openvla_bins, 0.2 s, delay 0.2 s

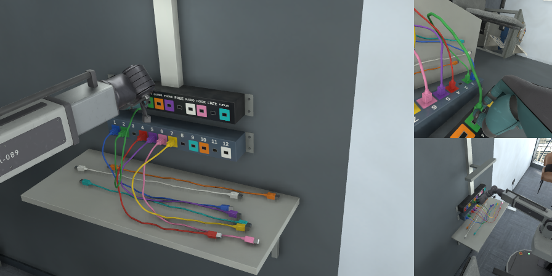R -191 -98 1409, 40 4 92, -91 14 39, 0, tips 22 42 119, 15 64 122, 7 32 70, -8 29 64, -17 31 56. Base. Camera 820, -5 -89 -46

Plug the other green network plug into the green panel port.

130 127 130 128 128 128 0 128 128 128 128 128 128 128 128 128 128 128 128 128 128 128 128 128 128
